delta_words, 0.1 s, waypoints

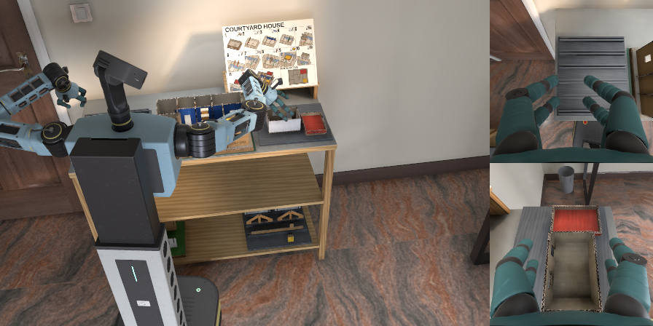R 127 1191 1751, 70 71 7, 9 0 -100, 110, tips 19 -63 131, 19 63 132, -19 63 132, -19 -63 132. L -727 1046 1636, -6 85 53, 99 0 11, 35, tips 19 26 131, 19 -26 131, -19 -26 131, -19 26 131. Base. Camera 1307, -3 65 76, 100 4 0

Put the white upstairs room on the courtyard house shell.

R down 5 tipaway 0 open 1t500499500i500501499m500501499r500499499 L right 1 open 1t500501500i500499500m500499500r500500500 B500500500
